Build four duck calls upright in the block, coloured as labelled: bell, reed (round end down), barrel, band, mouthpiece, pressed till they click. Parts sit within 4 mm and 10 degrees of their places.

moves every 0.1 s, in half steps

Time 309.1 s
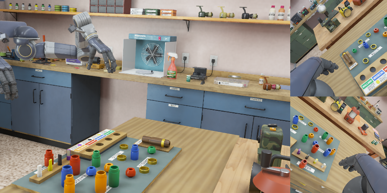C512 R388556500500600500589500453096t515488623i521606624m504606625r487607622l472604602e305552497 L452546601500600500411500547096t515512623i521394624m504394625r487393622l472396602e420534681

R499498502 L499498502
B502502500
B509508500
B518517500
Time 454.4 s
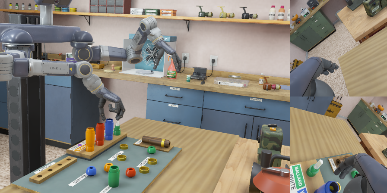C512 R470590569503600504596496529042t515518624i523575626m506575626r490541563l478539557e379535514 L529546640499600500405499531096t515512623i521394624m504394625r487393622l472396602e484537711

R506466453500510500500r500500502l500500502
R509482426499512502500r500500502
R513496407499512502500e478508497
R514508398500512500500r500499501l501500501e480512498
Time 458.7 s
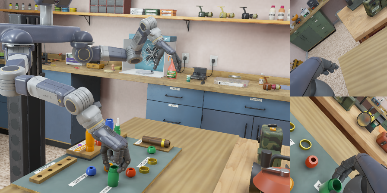C512 R484606481500600500599500486021t515527624i524562625m506565626r490540561l479539555e389548518 L529546640499600500405499531096t515512623i521394624m504394625r487393622l472396602e484537711

R499484509500498500500i498491497l500500498
R496468519498496499500r500501497l500500498
R494458552499494497500
R489456583501492498500l500501498e461472486
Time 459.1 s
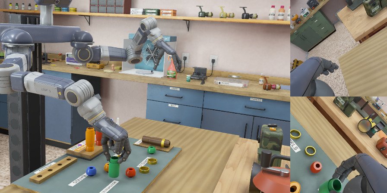C512 R484599488501600500599499490021t515527624i524563625m506565626r491540558l479540553e385546516 L529546640499600500405499531096t515512623i521394624m504394625r487393622l472396602e484537711

R490458600500490500500t502519494i498490497m500488495r499501499
R489462604500490500500t502522493i498489496m500487494
R490466607501492498500t503524492i498487496m500486494r500501499l500501499
R490466607501492498500t503526491i498487495m499485493r500501499e488472497
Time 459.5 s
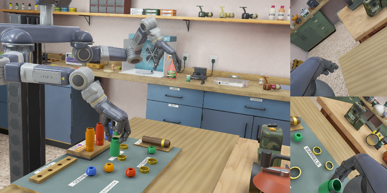C512 R482591511502600500600498496021t515527624i524562625m507565626r490541557l478541551e377540514 L529546640499600500405499531096t515512623i521394624m504394625r487393622l472396602e484537711

R490466607501490498500l500501499e494468498
R490466607501490498500r500501499e500470500
R491466605501490498500e506472502
R491466605500490500500e512468503
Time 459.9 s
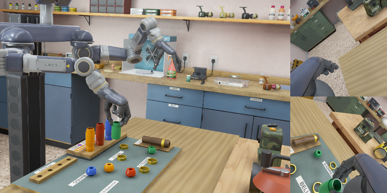C512 R480584534503600500600497504021t515528624i523562625m506565626r490542556l478542551e375532514 L529546640499600500405499531096t515512623i521394624m504394625r487393622l472396602e484537711

R491466605500490500500e518468505
R491466605501490498500e524472507
R488468606501492498500e532474510
R488470606500492500500e534468511
